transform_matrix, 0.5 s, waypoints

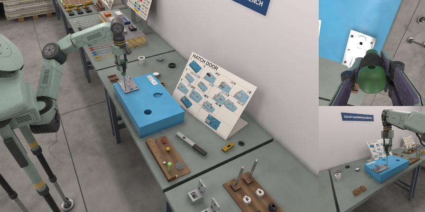R 695 185 273, 0 0 -100, -95 -32 0, 30. Base. Camera 349 -979 1042, 33 67 -67, 89 -45 0
matrix: 0.324 -0.946 0.001 0.695 -0.946 -0.324 -0.001 0.185 0.001 0.000 -1.000 0.273; gripper: 0.030
base: 0.000 0.000 0.000

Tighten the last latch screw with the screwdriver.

matrix: 0.999 -0.049 0.002 0.696 -0.049 -0.999 0.000 0.184 0.002 0.000 -1.000 0.274; gripper: 0.001
